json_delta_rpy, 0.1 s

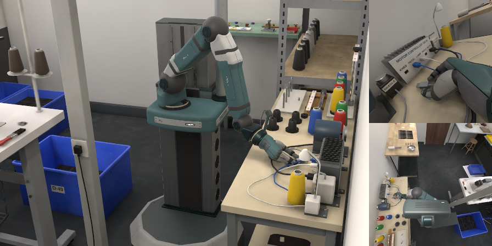R 260 547 792, -27 83 -48, 96 27 -7, 14, tips 15 26 124, 15 68 126, 7 43 74. Base. Camera 1772 747 1612, -84 -35 -41, -36 93 -4

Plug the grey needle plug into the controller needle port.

{"arm": {"grip": 0.09, "thumb": {"thumb_x": 0.1, "thumb_y": 2.1, "thumb_z": 0.0}, "index": {"index_x": 0.8, "index_y": -2.2, "index_z": 0.2}}}
